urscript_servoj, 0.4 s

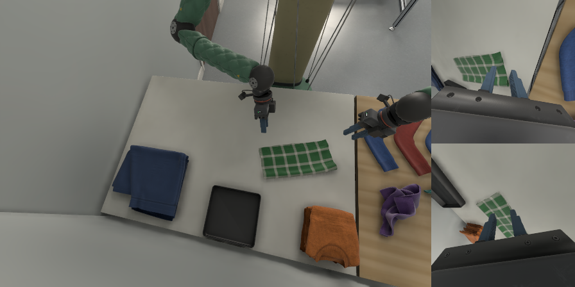R joints 23 38 -48 119 26 -77 -31, 663 -113 105, 46 19 -87, -89 10 -45, 31. L joints 86 55 -123 114 80 -34 49, 642 212 100, 9 -43 -90, 19 90 -40, 30. Torso joints 858. Base. Camera 1038 -136 881, -32 -19 -93, -21 97 -13
servoj([0.3935, 0.6546, -0.8331, 2.0844, 0.4550, -1.3497, -0.5399]) # right
rq_move(184) # right
servoj([1.4987, 0.9542, -2.1398, 1.9859, 1.4025, -0.5861, 0.8548]) # left
rq_move(186) # left
set_torso([0.858])
set_base([0.000, 0.000, 0.0000])

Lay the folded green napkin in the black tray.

servoj([0.4045, 0.6009, -0.8045, 2.0832, 0.5009, -1.4777, -0.4282]) # right
servoj([1.5586, 0.9078, -2.1656, 1.9745, 1.3931, -0.6959, 0.7281]) # left
rq_move(179) # left
set_torso([0.862])
set_base([0.000, 0.000, 0.0002])
